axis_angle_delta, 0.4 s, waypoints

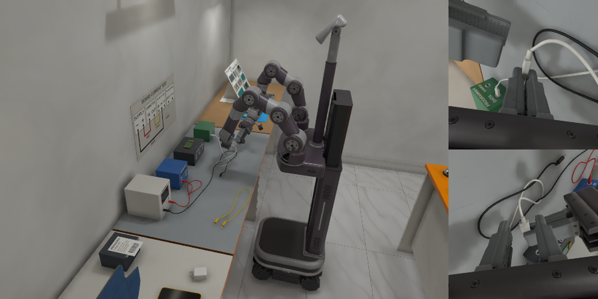R 395 -51 898, 35 64 -69, 11 70 71, 34. L 448 -27 879, 9 -73 -68, 19 68 -71, 7. Base. Camera 49 1699 1869, 21 -84 -50, -97 -25 2

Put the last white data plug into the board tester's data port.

right position: 2.2 2.3 -2.9; rotation: -0.31 -0.93 0.17 0.9
left position: 0.0 0.0 0.0; gripper: 0.0
base: 0.0 0.0 0.0
